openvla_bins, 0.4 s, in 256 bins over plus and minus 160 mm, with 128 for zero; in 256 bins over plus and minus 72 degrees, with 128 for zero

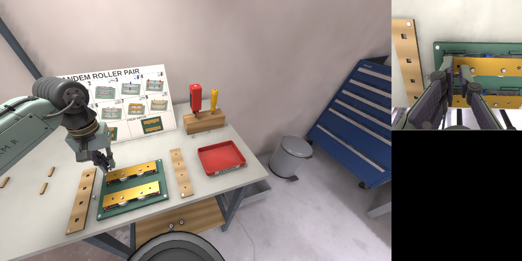R -282 107 472, -1 74 67, 95 -20 24, 8. Base. Head -18 43. Camera 487, 0 -74 -68

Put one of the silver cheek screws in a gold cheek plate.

130 129 128 128 128 128 0 128 128 128 128 128
